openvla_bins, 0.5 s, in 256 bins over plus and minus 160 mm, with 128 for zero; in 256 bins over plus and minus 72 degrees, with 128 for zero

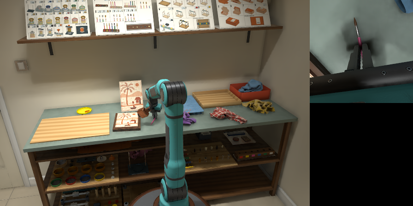R 1 109 1897, 10 79 60, 95 10 -29, 6. Base. Camera 905, -3 -91 -42

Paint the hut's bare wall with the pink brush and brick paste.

80 85 122 106 137 142 0 128 128 128
